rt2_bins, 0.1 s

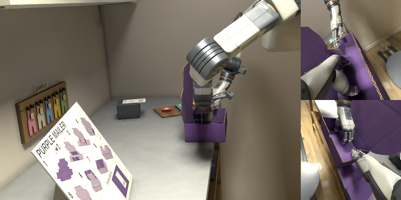R 296 -173 843, -15 4 -99, 81 58 -10, 29, tips 55 104 74, 26 143 97, 4 153 102, -17 145 98, -40 123 85. L 354 20 817, 0 -1 -100, -11 99 -1, 63, tips 15 -6 124, 21 -85 125, 4 -85 125, -13 -86 122, -28 -88 109. Base. Camera 248 1558 1335, 21 -95 -23, -98 -19 -8

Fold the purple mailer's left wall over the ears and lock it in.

0 131 138 128 128 128 119 177 128 128 128 128 128 128 128 128 128 128 128 128 128 128 128 128 128 128 128 128 128 91 128 128 128 128 128 128 128 128 128 128 128 128 128 128 128 128 128 128
